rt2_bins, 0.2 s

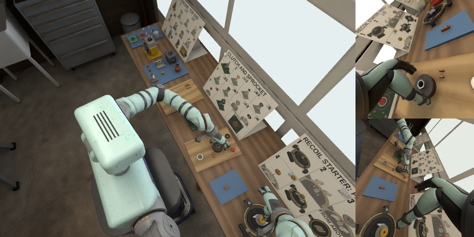R 412 -311 1132, 0 0 -100, 47 88 0, 81, tips 13 -10 103, 18 89 104, 3 90 105. L 450 17 931, 1 -1 -100, -64 77 -1, 70, tips 12 2 105, 20 -80 105, 5 -81 105. Base. Camera 141 -257 1950, 16 45 -88, 90 -44 -6

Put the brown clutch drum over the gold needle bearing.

0 128 128 128 128 128 128 0 128 128 128 128 128 128 128 128 128 129 128 124 128 128 128 33 128 128 128 128 128 128 128 128 128 128 128 128
